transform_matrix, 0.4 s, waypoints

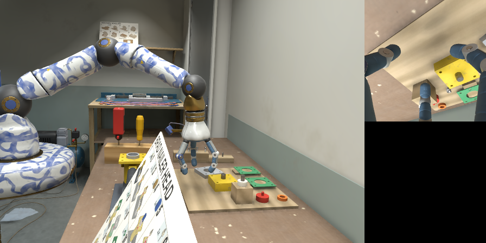R 633 -98 91, 7 -2 -100, 87 49 5, 77, tips 0 -46 146, 41 23 147, -40 23 147. Base. Camera 455 -981 400, 14 97 -18, 99 -14 3
matrix: -0.485 0.872 0.073 0.633 0.873 0.487 -0.022 -0.098 -0.055 0.054 -0.997 0.091; gripper: 0.077; thumb: 0.000 -0.046 0.146; index: 0.041 0.023 0.147; middle: -0.040 0.023 0.147
base: 0.000 0.000 0.000

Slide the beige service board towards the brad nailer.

matrix: 0.059 0.993 0.099 0.650 0.998 -0.057 -0.027 -0.108 -0.021 0.100 -0.995 0.097; gripper: 0.076; thumb: 0.000 -0.047 0.146
